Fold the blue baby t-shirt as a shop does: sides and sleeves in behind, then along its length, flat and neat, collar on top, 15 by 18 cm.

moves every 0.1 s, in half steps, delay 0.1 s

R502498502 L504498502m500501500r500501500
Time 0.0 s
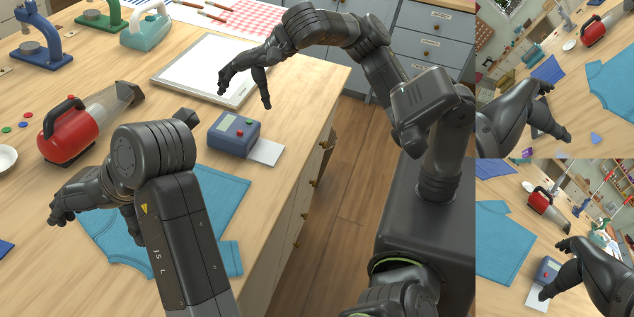C541 R514635459500600500410500543096t515488623i521606624m504606625r487607622l472604602e590613501 L461623352500600500590500457096t515512623i521394624m504394625r487393622l472396602e514623288

R500500502t500506501i500494501m500494500r500494500l500496502 L500500506t500494501i500506501m500506500r500506500l500504502
R496502500t500511501i500489501m500488500r500488500l500491504 L497502512t500489501i500511501m500512500r500512500l500509504
R486506501t500511501i500488501m500488500r500488500 L491508523t500489501i500512501m500512500r500512500
R476510501t500512500i500488500m500488500r500488500 L486514535t500487500i500512500m500512500r500512500
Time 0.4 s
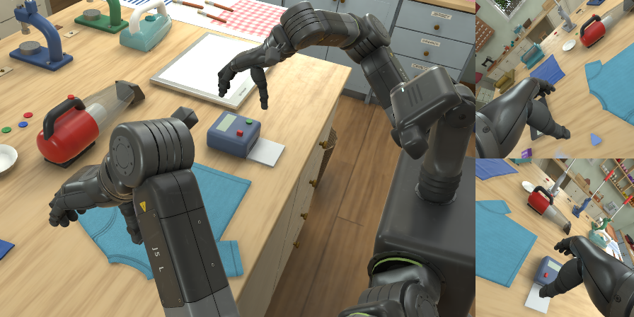C541 R513635459500600500410500543087t515496624i521597626m504598625r488598622l472598605e589614501 L461624354500600501590500457086t515504624i521403626m504402625r488402622l472402605e514623289

R466516502t500512500i500489500m500488500r500488500l501495503 L479522549t500488500i500511500m500512500r500512500l501505503
R458520502t500512500i500489500m500488500r500488500l501491503 L471530560t500488500i500511500m500512500r500512500l501510503
R452524503t500513500i500489500m500488500r500488500l501486503 L466536568t500487500i500511500m500512500r500512500l501514503
R446526503500498502500t500511500i500488500m500488500r500488500l500484501 L464540574500498502500t500489500i500512500m500512500r500512500l500516501
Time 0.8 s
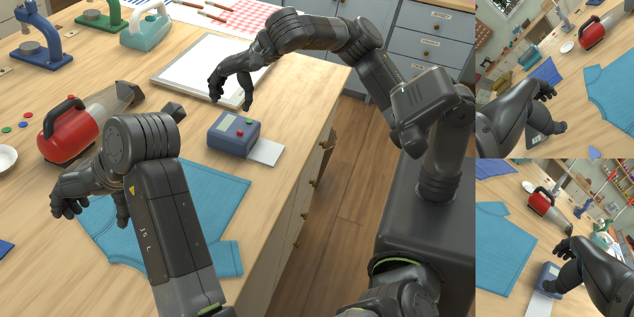C541 R505639460501600500410501543059t515510624i521583626m504584625r488584622l473590609e585615499 L455630364501600500590500457058t515490624i521417626m504417625r488417622l473411609e510623294

R444530503t500510500i500488500m500488500r500488500l500488500 L463542580t500490500i500511500m500511500r500511500l500512500e471498556
R442532503t500509500i500494500m500493500r500495500l500489500 L461546584t500492500i500505500m500505500r500505500l500504500e472498562
R442536501t500507500i500494500m500495500r500495500l500495500 L461548584t500498500i500504500m500504500r500504500l500504500
R440538502500498500500t500503500m500497500r500497500l500496500 L461552582500498500500t500497500
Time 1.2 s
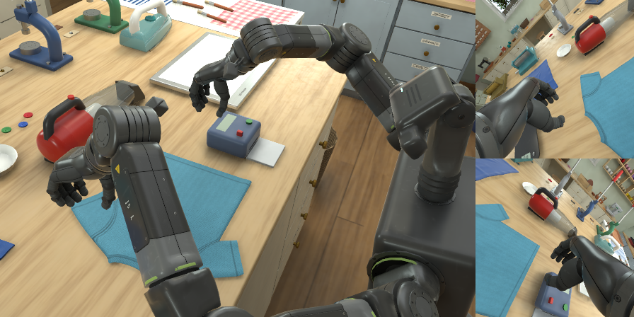C541 R493646460500600500409500542034t515522624i521571626m504571625r488572622l473573609e578618496 L447639381500600500591500458035t515478624i521428626m504428625r488428622l473424609e504623305

R442538501t500499500i500498500m500499500 L461552580i500504500
R444542503500498502500t500505499i500496499m500497499 L463554578t500493498i500505499m500503499
R448542503t500502500i500500499m500499500 L466554574t500499500i500499500m499500500
R452542503t500504500i500498500m500499500 L468552568500498502500i500498500m500499500
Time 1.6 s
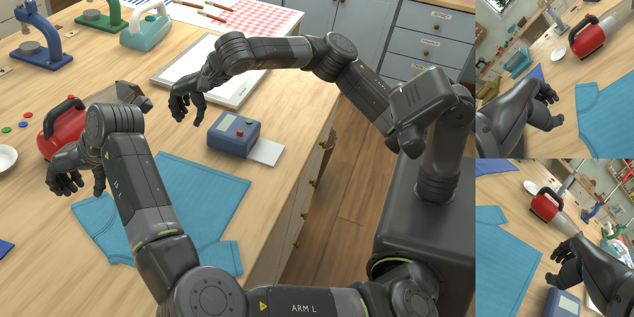C541 R480655461501600500409501541027t515525624i521567625m504568625r488569622l473571609e570623492 L438651397501600500591499459027t515474624i521433625m504431625r488429622l473427609e498625320

R458542500t500499500i500502500 L472552562e490514563
R462544500500498502500t500499500 L475552556
R468542500i500501500 L479548547
R472542502 L482550541500498502500
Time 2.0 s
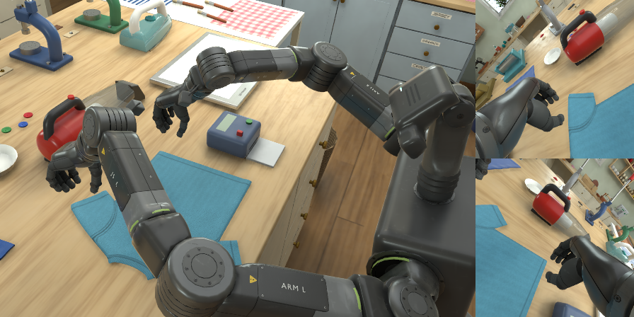C541 R471664461500600500408500540027t515526624i521568625m504568625r488569622l473571609e564628488 L432662410501600500591499459032t515476624i521430625m504429625r488430622l473427609e496629333

R478540501 L486546533
R482538501500498500500 L490542527
R486536501 L491538521
R490532499 L495536516
